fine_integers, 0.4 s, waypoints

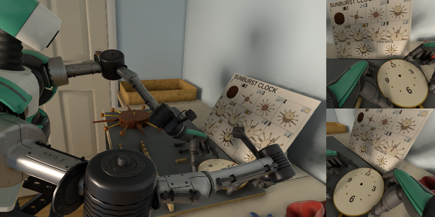R 675 -213 33, -21 44 -87, 91 42 -1, 72, tips 15 -12 123, 15 105 124, 6 43 74, -10 40 66, -22 39 59. L 621 -97 33, 22 -45 -87, -91 -42 -1, 72, tips 15 12 123, 15 -105 124, 7 -44 74, -10 -40 66, -21 -39 60. Base. Camera 276 -666 457, 30 89 -34, 95 -31 3
67530,-21265,3284,-14454,-22558,-3717,7162,1509,-1234,12294,1493,10527,12381,599,4328,7403,-986,4021,6600,-2158,3895,5942,62119,-9680,3336,23607,-15037,6324,7168,1521,1209,12296,1513,-10547,12353,663,-4370,7434,-983,-4016,6592,-2094,-3909,5978,0,0,0

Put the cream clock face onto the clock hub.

67508,-21246,3275,-14459,-22563,-3711,5879,1504,-292,12457,1493,9556,12538,587,4332,7335,-992,4028,6546,-2138,3891,5947,62126,-9647,3325,23609,-15024,6335,5661,1520,217,12458,1513,-9497,12553,660,-4381,7366,-988,-4006,6571,-2066,-3913,5986,3,-16,-1
